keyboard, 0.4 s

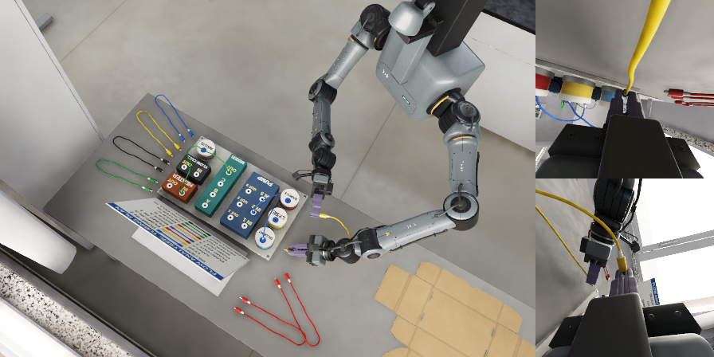R 215 1339 500, -19 0 -98, -5 -100 1, 4. L 148 1451 402, -80 58 16, -17 4 -98, 11. Base. Camera 2249, 4 91 42, 100 -4 0

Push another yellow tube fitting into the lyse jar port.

R> a10 r22 w34 k2 l12 x4 L> a1 r66 w4 i19 q16 l7 x11
